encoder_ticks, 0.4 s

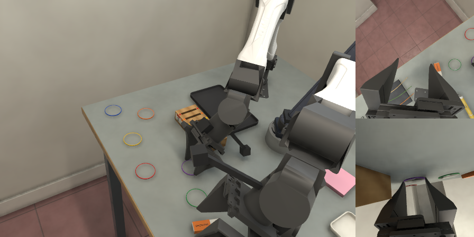R joints 75 27 105 10 120 33, 241 145 13, 61 39 -68, -54 84 0, 49. L joints -63 -53 137 72 68 112, 217 389 156, 50 18 -85, -9 -96 -25, 75. Camera 241 663 621, 7 -74 -66, -99 -15 6
2906,2355,3246,2158,3410,2418,49,1329,1440,3612,2863,2826,3328,75

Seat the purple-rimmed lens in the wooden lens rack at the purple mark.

2905,2330,3209,2246,3395,2432,46,1329,1440,3612,2863,2826,3328,75
